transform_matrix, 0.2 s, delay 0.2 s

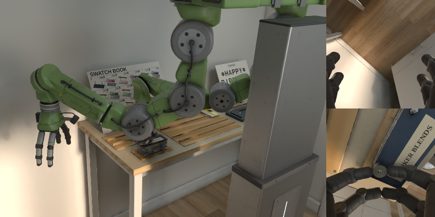R 421 146 49, -4 6 -100, -87 -49 0, 18, tips 17 -18 131, 18 17 130, -18 8 129, -18 -6 130. L 381 510 144, 0 0 -100, -72 69 0, 126, tips 18 72 147, 18 -72 147, -18 -71 147, -18 71 147. Base. Camera -583 791 711, 74 -55 -39, -59 -81 4
right matrix: 0.492 -0.870 -0.037 0.421 -0.867 -0.494 0.062 0.146 -0.072 0.001 -0.997 0.049; gripper: 0.018; thumb: 0.017 -0.018 0.131; index: 0.018 0.017 0.130; middle: -0.018 0.008 0.129; ring: -0.018 -0.006 0.130
left matrix: -0.690 -0.724 0.000 0.381 -0.724 0.690 -0.004 0.510 0.003 -0.003 -1.000 0.144; gripper: 0.126; thumb: 0.018 0.072 0.147; index: 0.018 -0.072 0.147; middle: -0.018 -0.071 0.147; ring: -0.018 0.071 0.147
base: 0.000 0.000 0.000

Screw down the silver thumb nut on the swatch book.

right matrix: 0.492 -0.870 -0.036 0.421 -0.867 -0.493 0.064 0.146 -0.073 0.000 -0.997 0.049; gripper: 0.023; thumb: 0.018 -0.019 0.131; index: 0.018 0.019 0.131; middle: -0.018 0.018 0.130; ring: -0.018 -0.019 0.130
left matrix: -0.690 -0.724 0.000 0.381 -0.724 0.690 -0.005 0.510 0.004 -0.004 -1.000 0.144
